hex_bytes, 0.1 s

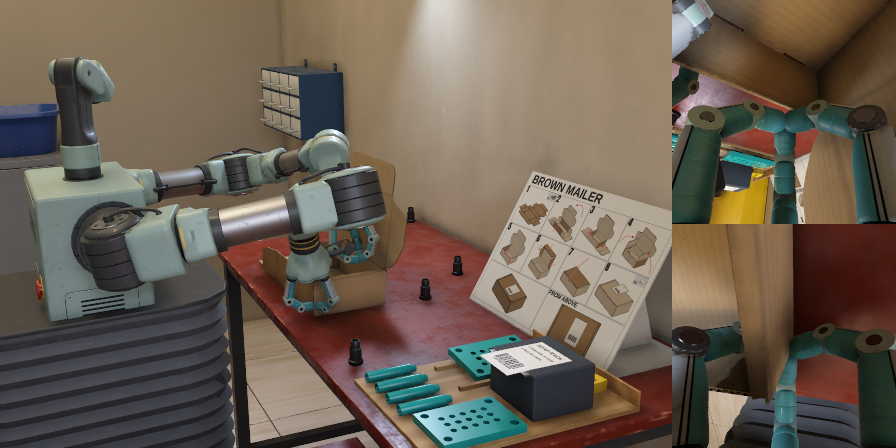R -58 585 1500, 10 96 28, -17 29 -94, 9, tips 0 -14 130, 10 8 129, -9 7 130. L 35 505 1547, 24 94 -24, 12 22 97, 0, tips 0 8 132, 6 -3 133, -6 -3 133. Base. Camera 604, -1 26 96, 100 3 0

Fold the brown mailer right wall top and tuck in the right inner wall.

800800800800800800FFF80080080080D8008067F380680D800800800800800800FFF80080080080080080080080080081D733830
